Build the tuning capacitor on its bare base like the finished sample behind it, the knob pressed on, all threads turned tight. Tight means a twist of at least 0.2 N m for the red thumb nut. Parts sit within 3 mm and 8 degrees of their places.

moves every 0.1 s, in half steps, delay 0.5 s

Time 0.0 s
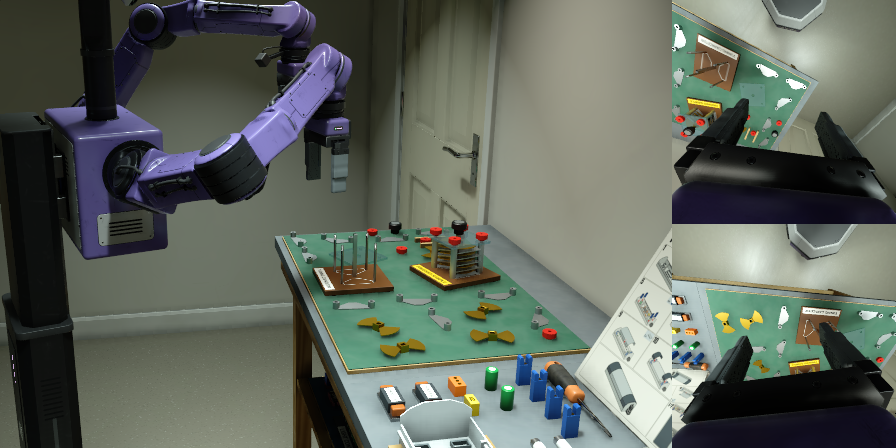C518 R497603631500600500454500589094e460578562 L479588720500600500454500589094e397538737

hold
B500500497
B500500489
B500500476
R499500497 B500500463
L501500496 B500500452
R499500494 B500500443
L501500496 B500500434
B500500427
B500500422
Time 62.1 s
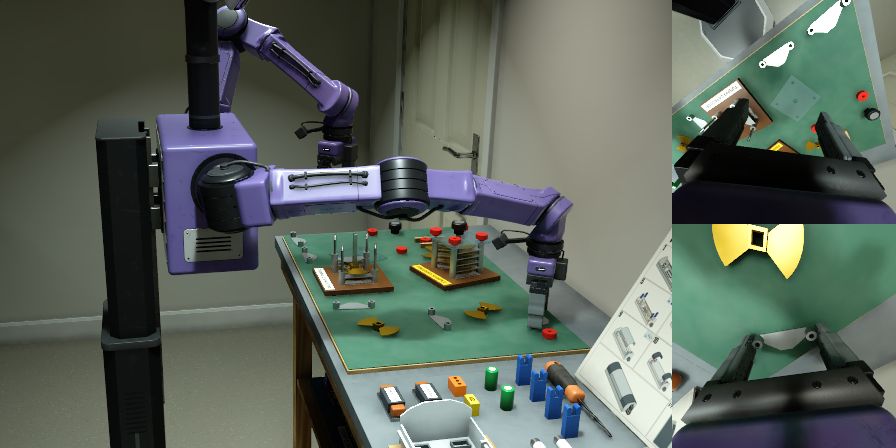C518 R602666620500600500533500594085e529591584 L502629710500600499538500593094e437542754

R435434529500458500500e482448447 L491510535502478501500e486556524
R410442538500440500500 Le496524509
R388452548502426501500
R378460553499416502500
R371466556499410502500
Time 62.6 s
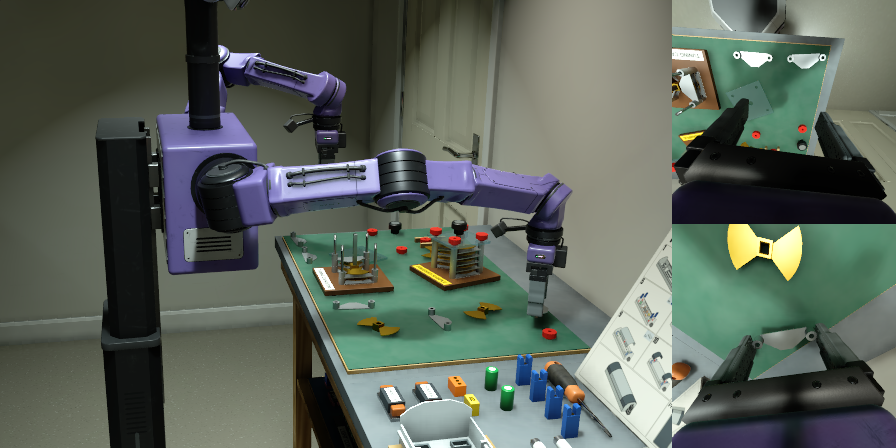C518 R600656621500600500528500596085e528585581 L497628731500600499486501599094e425569775

R370468558499404502500e484480470
R373470557501402503500e488490475
R374472555501400503500e493494486
R374472555499400502500e496492495
R373470557499400502500e498490506
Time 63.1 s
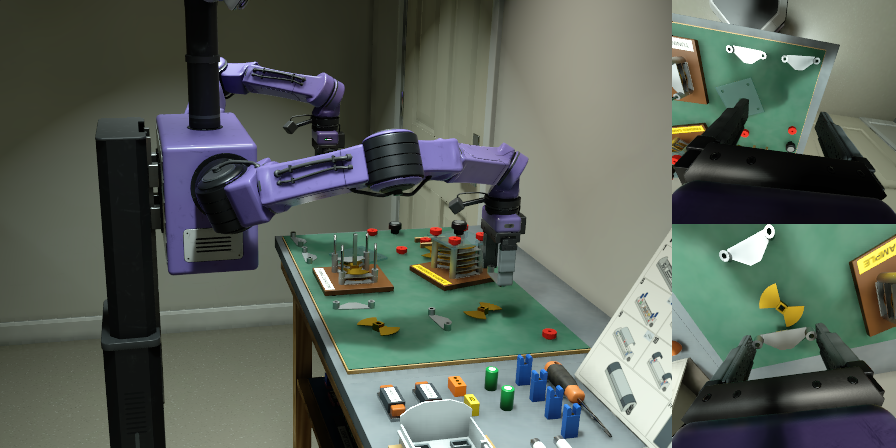C518 R577646631501600500474501597085e523575569 L496629732500600500482500598094e424572776

R372472559499404502500e502492516
R372472559501406503500e503492524
R373476557501414503500e506490531
R381478553501422503500e508490539
R397486547499438502500e508492542
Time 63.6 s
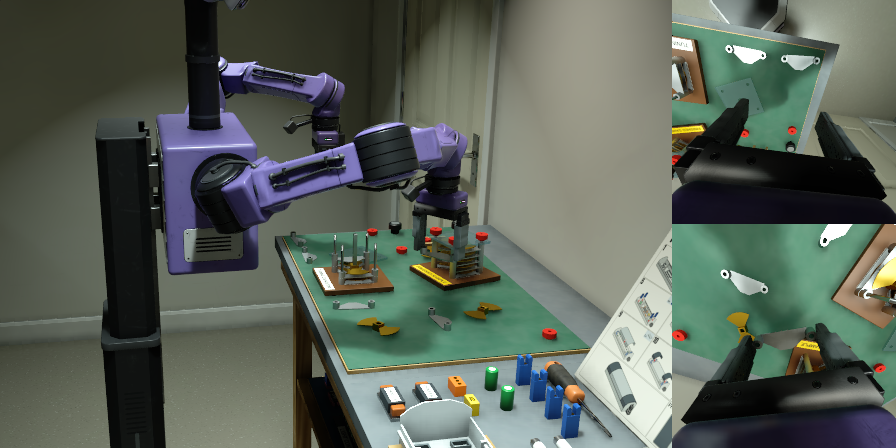C518 R549639643501600500415501553085e521572565 L496629732500600500482500598094e424572776

R417496538500452500500
R443512527500470500500
R466526516502484501500
R485524504
R494514501502498501500
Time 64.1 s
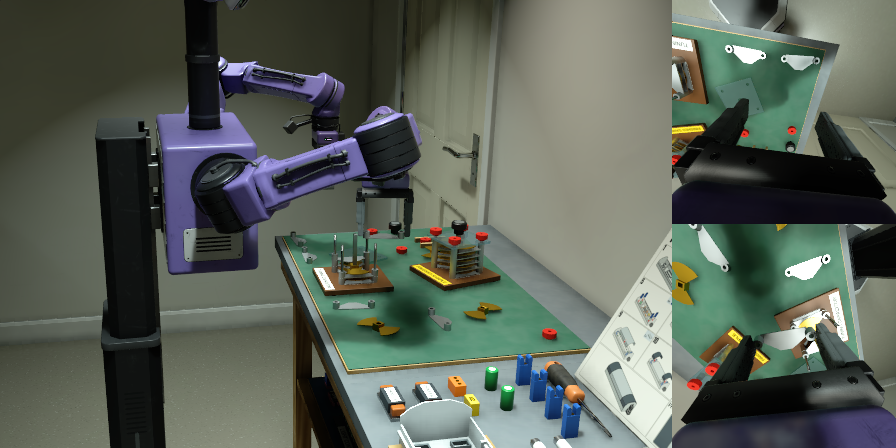C518 R523634655500600500400500494085e522570572 L496629732500600500482500598094e424572776

hold
R500500500
hold
hold
R500504500
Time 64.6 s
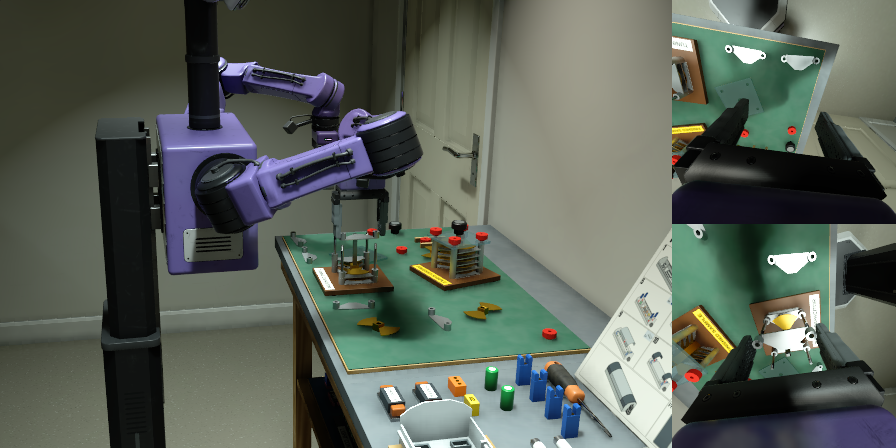C518 R515638659500600500402500480085e523571576 L496629732500600500482500598094e424572776

R500510500
R500522500
R500530500
R500534500
R500530500e508520503
R500520500
hold
